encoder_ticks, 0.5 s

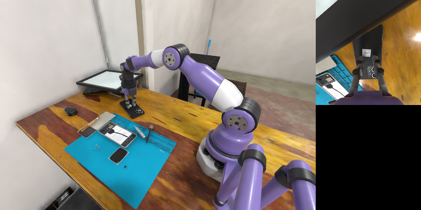R joints 8 56 58 3 60 12, 456 -70 26, 8 -4 -100, -38 -92 0, 20. Camera 46 326 422, 43 -69 -59, -85 -53 0
2137,2689,2711,2080,2734,2187,20

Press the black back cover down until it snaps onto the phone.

2133,2683,2762,2087,2662,2186,20
